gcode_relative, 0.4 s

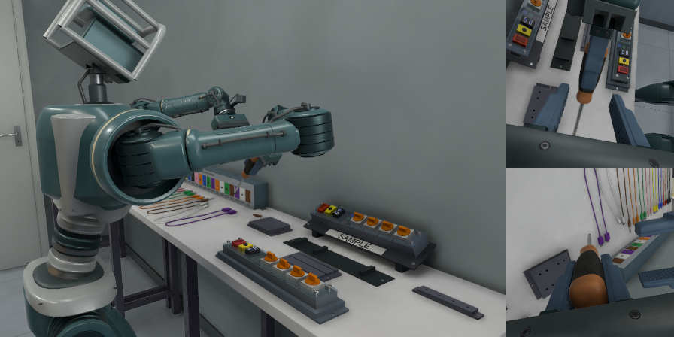R 458 22 1075, 0 71 -71, -1 71 71, 29. L 456 71 1121, 0 -66 -75, -100 1 0, 50. Base. Camera -197 -939 1288, 56 81 -18, 82 -57 -1

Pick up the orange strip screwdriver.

T1 G91 G1 X-9.6 Y-7.6 Z4.1 A-2.2 B0.3 C0.7 S0.0
T2 G91 G1 X0.7 Y13.4 Z0.5
